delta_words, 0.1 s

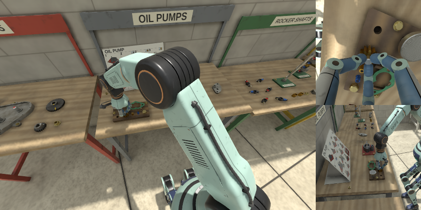R -205 575 388, 0 100 0, -2 0 100, 8, tips 0 -12 146, 10 6 147, -10 6 146. Base. Camera 633, 0 79 61, 100 0 0

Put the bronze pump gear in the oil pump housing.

R right 1 up 9 close 8t500514492i480488487m517490488
